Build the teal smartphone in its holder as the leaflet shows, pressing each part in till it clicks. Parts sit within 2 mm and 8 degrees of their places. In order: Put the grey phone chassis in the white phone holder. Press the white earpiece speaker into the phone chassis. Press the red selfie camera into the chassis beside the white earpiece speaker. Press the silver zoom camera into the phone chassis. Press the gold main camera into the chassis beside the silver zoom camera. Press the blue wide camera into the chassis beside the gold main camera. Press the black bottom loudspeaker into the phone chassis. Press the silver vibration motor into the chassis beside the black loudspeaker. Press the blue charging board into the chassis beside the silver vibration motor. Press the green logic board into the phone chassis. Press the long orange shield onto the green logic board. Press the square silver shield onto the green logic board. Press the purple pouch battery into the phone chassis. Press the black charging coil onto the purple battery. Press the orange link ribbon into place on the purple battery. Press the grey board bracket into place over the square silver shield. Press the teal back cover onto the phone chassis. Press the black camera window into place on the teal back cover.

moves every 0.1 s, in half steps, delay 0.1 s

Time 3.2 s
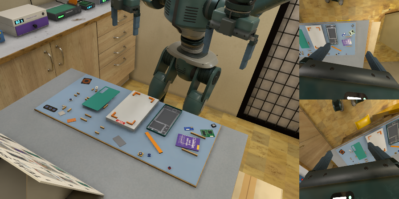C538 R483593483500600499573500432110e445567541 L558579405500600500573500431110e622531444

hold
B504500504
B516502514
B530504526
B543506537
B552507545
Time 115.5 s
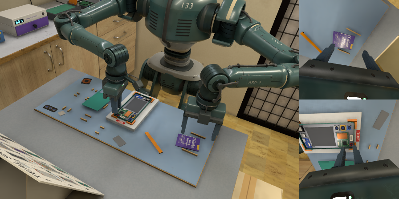C538 R478642417500600500477500403026e428590473 L550639387500600500597500475087e622586405

R385500502500434500500
R387500501500436500500
R389504503500436500500
R391506502500438502500
R408510502500446502500
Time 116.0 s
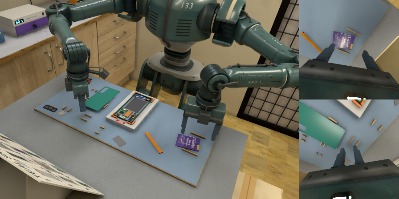C538 R447643418501600499537499407026e417587487 L550639387500600500597500475087e622586405

R428516501500458500500
R455518501500474500500
R477518499499486502500
R492514500
R498510500
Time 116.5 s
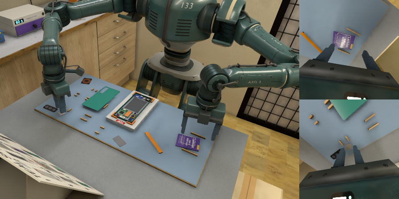C538 R431647418500600499566499425026e414587492 L550639387500600500597500475087e622586405

hold
hold
hold
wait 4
R502504500501500498500
R502508500501498498500
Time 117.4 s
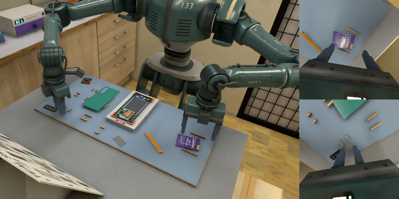C538 R430648418499600499566500425026e415588492 L550639387500600500597500475087e622586405

R500512500
R500512500
R500512500
R500508500
R500504500
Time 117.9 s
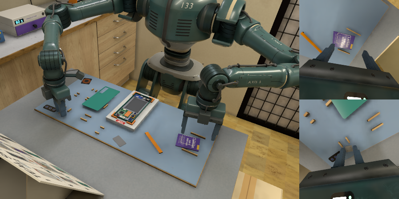C538 R431651418501600499566499425026e415589491 L550639387500600500597500475087e622586405

hold
R500502502500500500490
hold
hold
R500502500
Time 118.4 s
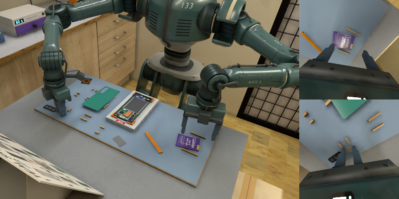C538 R431651418501600499566499425021e415589491 L550639387500600500597500475087e622586405

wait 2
R500496500
R500488500
R500476500
R504470499500502500500
R516470498500510500500
R533474500500520500500
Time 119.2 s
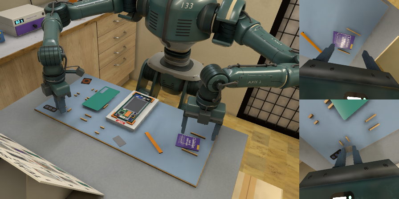C538 R431646418500600499565499424021e415588491 L550639387500600500597500475087e622586405

R556482501500536498500
R579488501500550498500
R593496500500558500500
R599500500500562500500
R601500502502564500500
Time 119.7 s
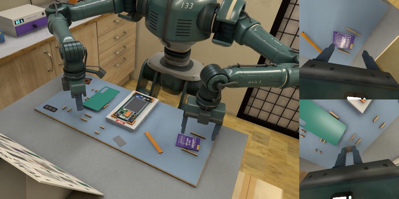C538 R451643418500600499528499404021e417587487 L550639387500600500597500475087e622586405

R601500502501564498500
R601500502500564498500
R597500503500562500500
R583500502500554500500
R564500501500542500500
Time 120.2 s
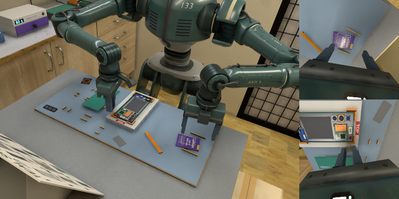C538 R478642419501600499470500405021e426590476 L550639387500600500597500475087e622586405

R541504500500526500500
R520506499500514498500
R506508501
R500506500
R500504500
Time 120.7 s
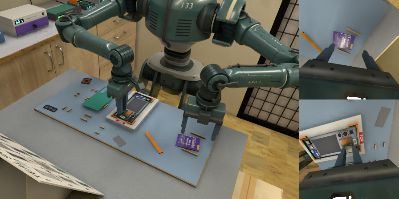C538 R486644419502600499453500412021e431592471 L550639387500600500597500475087e622586405

hold
hold
hold
R500500500500500502500
hold
hold
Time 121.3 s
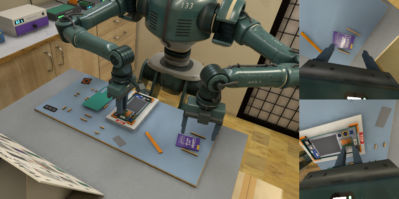C538 R486644419501600499453500412021e431593471 L550639387500600500597500475087e622586405

hold
R498502499
R496506499
R498508500
R500506500
R500504500
